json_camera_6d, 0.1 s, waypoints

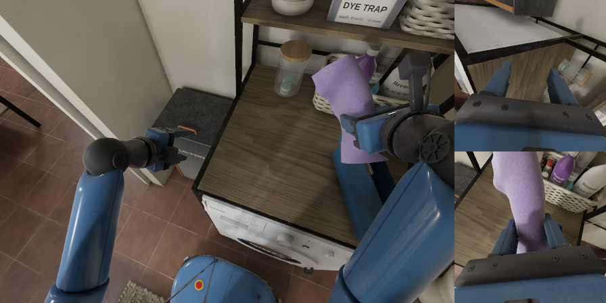R 266 -68 402, 14 -32 94, 93 -28 -23, 46. L -125 -18 572, 42 -14 90, 25 -93 -26, 64. Base. Camera 1555, -5 -49 -87
{"right": {"position": [0.266, -0.068, 0.402], "rotation": [-0.332, -0.906, -0.263, 0.934, -0.275, -0.229], "gripper": 0.046}, "left": {"position": [-0.125, -0.018, 0.572], "rotation": [-0.873, -0.328, 0.362, 0.245, -0.935, -0.257], "gripper": 0.064}, "base": [0.000, 0.000, 0.000]}

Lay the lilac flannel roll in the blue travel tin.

{"right": {"position": [0.312, -0.051, 0.373], "rotation": [-0.228, -0.954, -0.193, 0.964, -0.192, -0.185], "gripper": 0.030}, "left": {"position": [-0.125, -0.018, 0.571], "rotation": [-0.875, -0.328, 0.357, 0.244, -0.934, -0.260], "gripper": 0.064}, "base": [0.001, 0.000, 0.000]}
